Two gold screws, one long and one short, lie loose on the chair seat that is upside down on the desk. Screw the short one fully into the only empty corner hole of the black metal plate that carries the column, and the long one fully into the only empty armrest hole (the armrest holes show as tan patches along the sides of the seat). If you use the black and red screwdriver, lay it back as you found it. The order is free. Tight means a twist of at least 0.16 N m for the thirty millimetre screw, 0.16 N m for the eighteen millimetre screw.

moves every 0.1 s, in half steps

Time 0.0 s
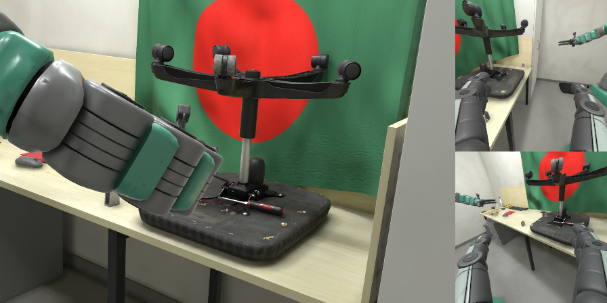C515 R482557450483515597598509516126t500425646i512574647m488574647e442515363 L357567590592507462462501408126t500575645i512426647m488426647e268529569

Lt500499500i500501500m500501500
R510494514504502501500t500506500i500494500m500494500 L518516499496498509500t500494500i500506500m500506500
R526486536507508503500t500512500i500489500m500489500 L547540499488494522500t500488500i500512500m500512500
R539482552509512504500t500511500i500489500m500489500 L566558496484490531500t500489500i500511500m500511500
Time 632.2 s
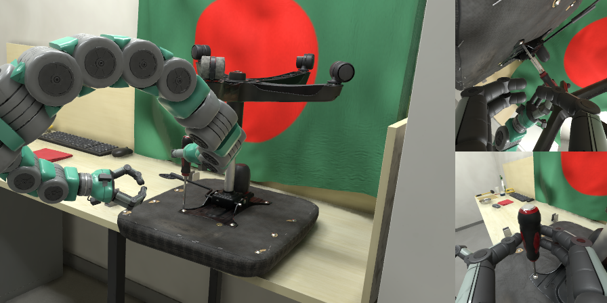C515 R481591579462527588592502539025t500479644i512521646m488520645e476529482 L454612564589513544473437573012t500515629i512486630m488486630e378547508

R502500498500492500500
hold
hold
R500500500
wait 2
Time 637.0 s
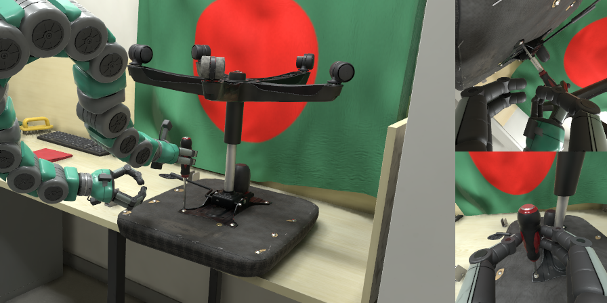C515 R478592579550527582585502448025t500479644i512521646m488521645e439520487 L454612564589512544473437573012t500515629i512486630m488486630e378547508

R497502506500546500500
R497502506500542500500
R497502506500538500500
R499502506500530498500
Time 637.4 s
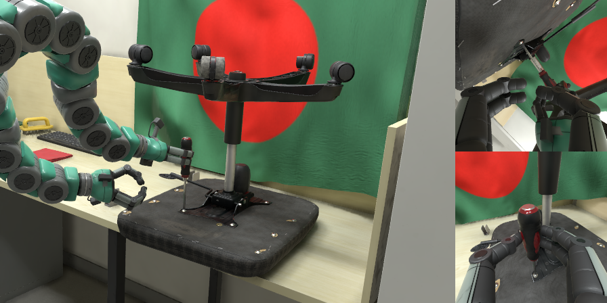C515 R477593579571527565567502426025t500479644i512521646m488521645e423520501 L454612564589513544473437573012t500515629i512486630m488486630e378547508

R499502506500524498500
R501500504502516500500
R502498502
R504494501
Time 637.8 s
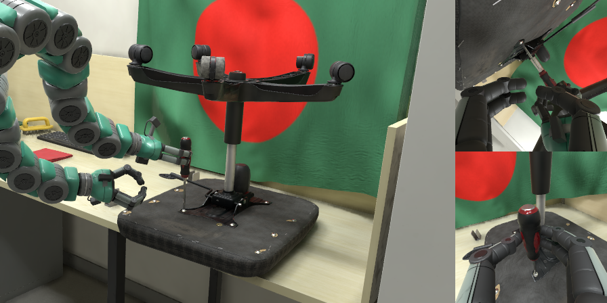C515 R477592579578528556558503419025t500479644i512521646m488521645e419520505 L454612564589513544473437573012t500515629i512486630m488486630e378547508

R504488501500498498500
R506486501500486498500
R509488498502474498500e532488461
R511494496502462498500e555490445
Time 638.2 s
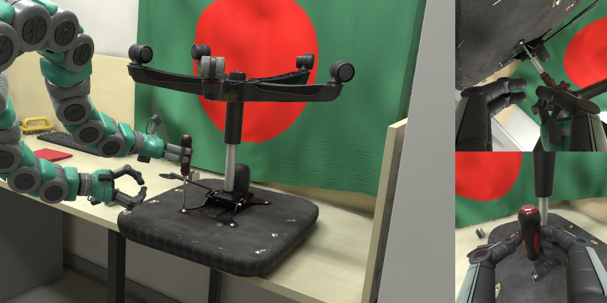C515 R477591579573527563565502424025t500479644i512521646m488521645e421519501 L454612564589513544473437573012t500515629i512486630m488486630e378547508

R511496496502452500500e565490439
R509496496500446500500e571490438
R509498494500446500500e576496441
R509500494500448500500e582502445
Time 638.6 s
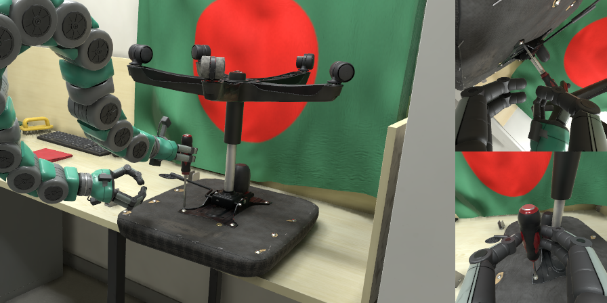C515 R478590579547526584587502450025t500479644i512521646m488521645e435517490 L454612564589513544473437573012t500515629i512486630m488486630e378547508

R511498496500448500500e584504453
R511496496500446500500e583508463
R513498496500446500500e575512482
R511500498500444500500e572518496
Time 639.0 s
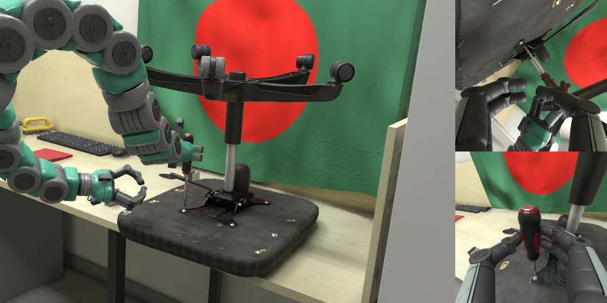C515 R480590579519527595598502480025t500479644i512521646m488521645e450519483 L454612564589513544473437573012t500515629i512486630m488486630e378547508

R508500500500444500500e575526504
R511502498500442500500
R510504500500442500500
R508502502502442500500
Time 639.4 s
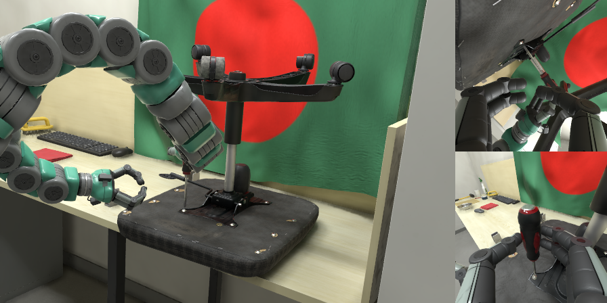C515 R481590579477527593597502523025t500479644i512521646m488521645e466524484 L454612564589513544472437573012t500515629i512486630m488486630e378547508

R506502503502446500500e593558502
R506500503502450500500e593560502
R510500502502454500500e584564506
R510516500500454502500e582584518
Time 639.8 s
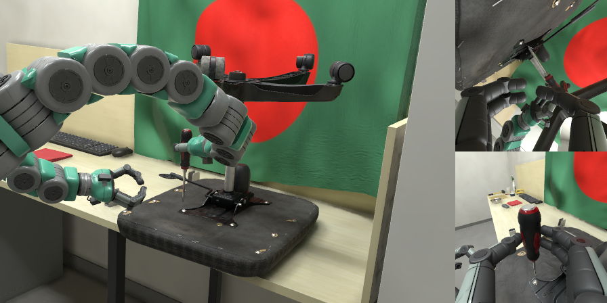C515 R480586581449525582585501552025t500479644i512521646m488521645e480532485 L454612564589513544472437573012t500515629i512486630m488486630e378547508

R520540490496454501500e579600521 L500500500
hold
R496504497 L500498500
hold
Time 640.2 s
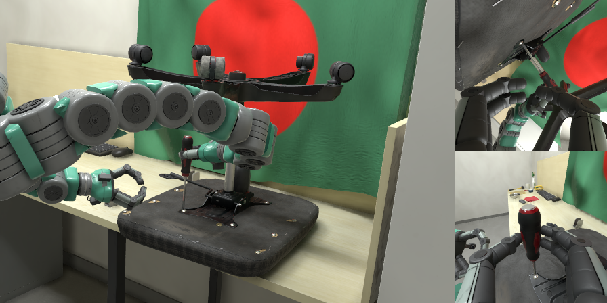C515 R482591579434527570573502568025t500479644i512521646m488521645e490545488 L454612564589513544472437573012t500515629i512486630m488486630e378547508

R502498500502500500500 L500500500
hold
R502500498
L500500500
